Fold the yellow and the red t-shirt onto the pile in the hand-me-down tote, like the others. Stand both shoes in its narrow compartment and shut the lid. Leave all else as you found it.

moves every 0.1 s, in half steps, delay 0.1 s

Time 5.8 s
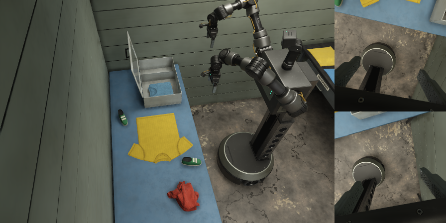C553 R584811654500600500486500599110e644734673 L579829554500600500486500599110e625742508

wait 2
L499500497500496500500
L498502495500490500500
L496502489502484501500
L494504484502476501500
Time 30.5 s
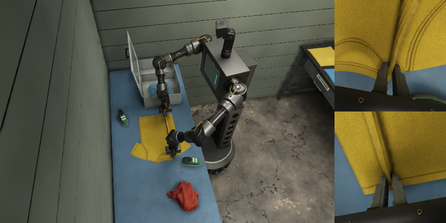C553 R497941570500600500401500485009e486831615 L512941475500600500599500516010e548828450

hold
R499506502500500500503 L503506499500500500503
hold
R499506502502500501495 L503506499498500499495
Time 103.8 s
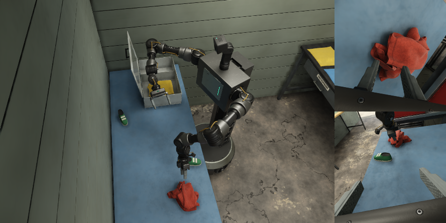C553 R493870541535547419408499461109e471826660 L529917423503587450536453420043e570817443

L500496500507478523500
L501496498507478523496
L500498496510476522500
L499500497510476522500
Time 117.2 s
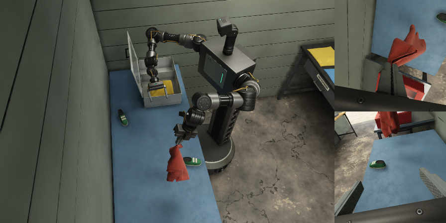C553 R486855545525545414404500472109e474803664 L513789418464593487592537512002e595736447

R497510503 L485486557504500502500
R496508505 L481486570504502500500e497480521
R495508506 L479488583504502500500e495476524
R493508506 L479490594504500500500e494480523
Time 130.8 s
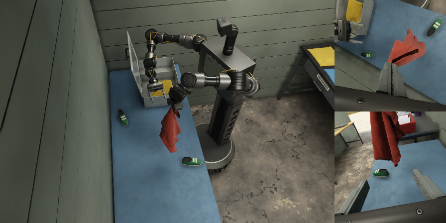C553 R487848538530535412405501468085e472804660 L509785476491593536523537410002e584725466

R511470476492496498500 L507498508500524500500
R510470478492496498495 L508500506500524500500
R510468478493496497500 L508500506500524500500
R508470477493496497494 L508500506500526500500
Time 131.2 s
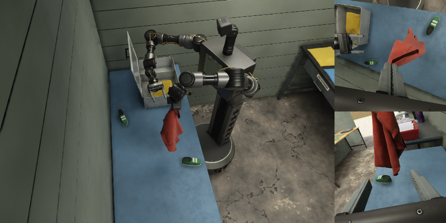C553 R489842533534530411406501465075e471804657 L510785477497593537508537407002e583723470

R509470476493496497500 L508500506500526500500
R508472477492496498496 L508500506500524500500
R509472480493498497500 L506498505500522500500
R508474482493498497497 L506498505500522500500
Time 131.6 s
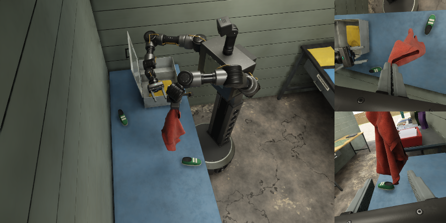C553 R490837529536525410407500463065e470804654 L512785478503593537492537407002e581722474

R508476484495498497500 L506500505500520500500
R505482485494498499500 L505500504500516500500
R503488488 L504500502500510500500
R503492493498498499500 L502500501500506500500
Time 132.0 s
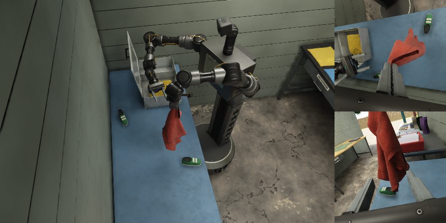C553 R491833526538521410408500462062e469804651 L513785479507593536482537409002e579722476

L502500501500504500500
hold
hold
hold
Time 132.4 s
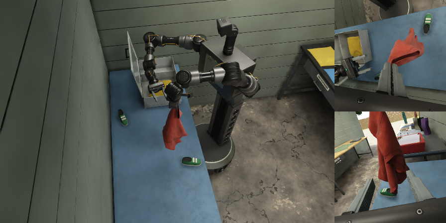C553 R492832526538521410408500461062e469804651 L513786479508593536481537409002e579722477

hold
hold
hold
hold
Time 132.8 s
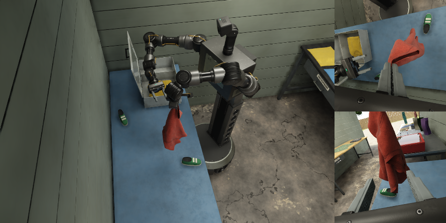C553 R492832526538521410408500461062e469804651 L513786479508593536481537409002e579722477

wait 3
R501508498
R504520495498498499500
R506538492496496498500e499518484
R507552490496494498500e499526478
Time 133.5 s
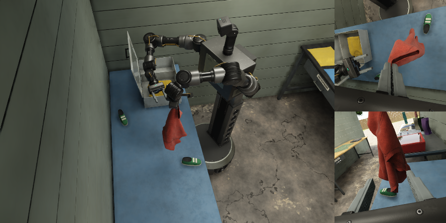C553 R492836525539520410408500460062e469806650 L513786479508593536481537409002e579722477

R508566488496492498500
R510574487496490498503
R511578485496490498500
R509576484496492498504
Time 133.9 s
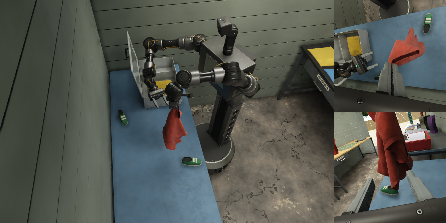C553 R494850522545517413411500454065e469815644 L513786479508593536481537409002e579722477

R509576484496492498500
R511578485496492498500
R511578485496492498500
R510576487496492498500e511542457
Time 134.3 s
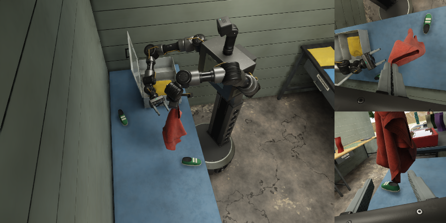C553 R496865519551514415414500449066e472825636 L513786479508593536481537409002e579722477

R509576486496490498500
R509574486496490498504
R509570486497492497500
R510564487496494498500
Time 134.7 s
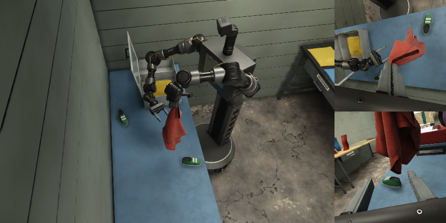C553 R497880516556511418418500443066e475833627 L513786479508593536481537409002e579722477

R507548490498496499500
R505532494
R501514498500498500500
hold
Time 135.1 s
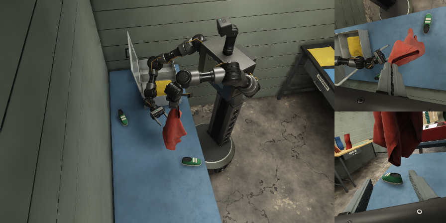C553 R498887515558510419419500441070e478838623 L513786479508593536481537409002e579722477

R500500500500500500500
hold
hold
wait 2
R504502495498502499500
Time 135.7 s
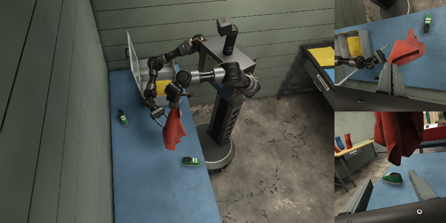C553 R498887515558510419419500441070e478838623 L513786479508593536481537409002e579722477

R507504490495506497497
R512508479489510495500
R516510470486512491500
R522514462483516490500
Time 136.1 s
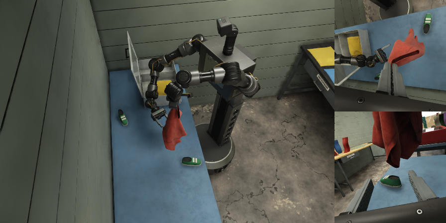C553 R500889511554503416416499446067e481844621 L513786479508593536481537409002e579722477

R525514456481518489496
R525516456479520488500
R524516458479520488500
R522516462481520489500
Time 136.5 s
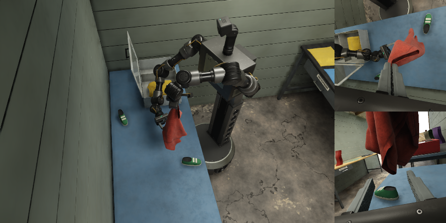C553 R505892503543488411410499456063e492857616 L513786479508593536481537409002e579722477

R519512465482518492497
R514510474487512494500
R509508484491508496500
R503504493
